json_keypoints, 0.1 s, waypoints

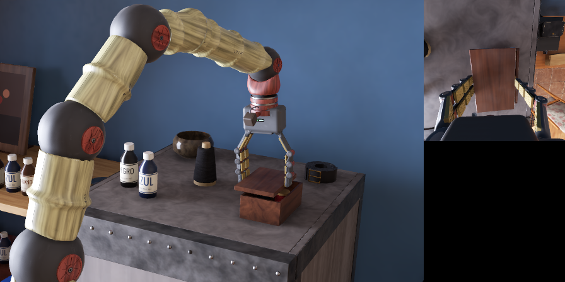R 648 -174 81, 1 -8 -100, 0 -100 8, 100. Camera -861 -720 651, 87 40 -29, 43 -90 4
{"arm": {"points": [647.1, -164.1, 200.4, 647.8, -114.4, 75.8, 647.6, -233.8, 85.8]}}

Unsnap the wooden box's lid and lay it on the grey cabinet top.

{"arm": {"points": [639.7, -153.3, 204.1, 639.5, -104.9, 80.0, 639.4, -220.4, 89.0]}}
